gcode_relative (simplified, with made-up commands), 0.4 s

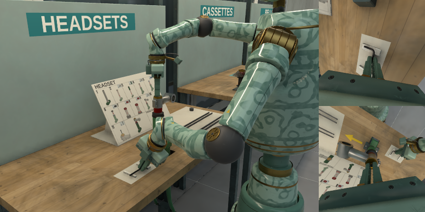R 475 73 1058, 1 2 -100, -42 91 1, 8. L 464 256 819, 49 -13 -86, -83 23 -51, 4. Base. Camera 55 1083 1349, 36 -88 -30, -93 -37 -1

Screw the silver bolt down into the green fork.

T1 G91 G1 X0.1 Y0.0 Z0.0 A-0.5 B0.4 C-48.2 S0.0
T2 G91 G1 X0.0 Y0.0 Z0.0 A0.0 B0.0 C0.0 S0.3
